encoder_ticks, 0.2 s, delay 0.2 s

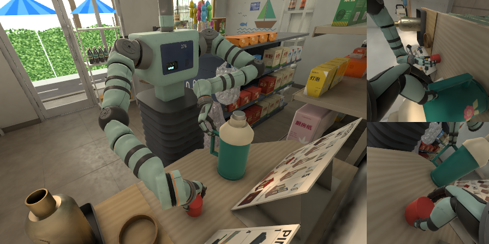R joints 45 41 -39 51 -113 99 52, 495 -288 46, 0 0 -100, -17 99 0, 49, tips 13 10 105, 19 72 105, 4 72 105. L joints 68 23 -88 118 34 -89 54, 378 -73 159, 69 16 -70, -22 98 0, 12, tips 13 -24 105, 18 -49 105, 4 -49 105. Torso joints 393. Base. Camera 746 -506 559, -68 52 -53, 63 78 -4
2560,2519,1603,2623,760,3170,2636,49,13,10,105,19,72,105,4,72,105,2825,2312,1048,3390,2434,1034,2665,12,13,-24,105,18,-49,105,4,-49,105,393,0,0,2048

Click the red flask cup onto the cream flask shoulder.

2590,2586,1598,2728,774,3238,2677,34,17,52,89,17,42,98,4,54,101,2825,2312,1047,3389,2433,1037,2664,0,19,-64,83,16,-20,88,4,-39,100,393,0,0,2048
